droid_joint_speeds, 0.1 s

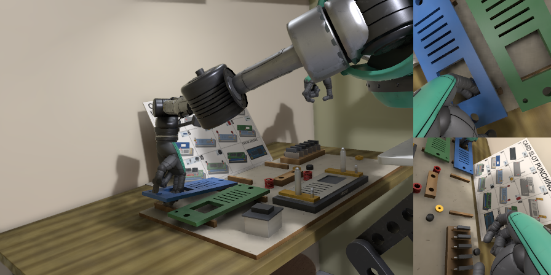R joints 39 50 -4 77 81 -97 -59, 502 -410 1008, 0 0 -100, 50 87 -1, 19, tips 17 24 106, 17 71 107, 6 44 74, -10 40 66, -21 39 59. L joints 69 24 -69 54 58 -90 -53, 562 253 864, -12 71 -69, -12 68 72, 43, tips 15 -20 123, 24 -81 125, 6 -75 124, -10 -40 59, -22 -40 53. Torso joints 305. Base. Camera -220 815 1178, 72 -67 -18, -69 -72 -9

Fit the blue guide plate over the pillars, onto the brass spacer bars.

[-0.01, 0.00, 0.00, 0.02, 0.00, 0.00, 0.01, 0.80, 0.000, 0.000, 0.000, 0.000, 0.000, 0.000, 0.000, 0.000, 0.000, 0.000, 0.000, 0.000, 0.000, 0.000, 0.000, -0.10, 0.17, 0.23, 0.09, 0.23, 0.15, -0.16, 0.55, 0.000, 0.000, 0.000, 0.000, 0.000, 0.000, 0.000, 0.000, 0.000, 0.000, 0.000, 0.000, 0.000, 0.000, 0.000, 0.000, 0.000, 0.000, 0.00]
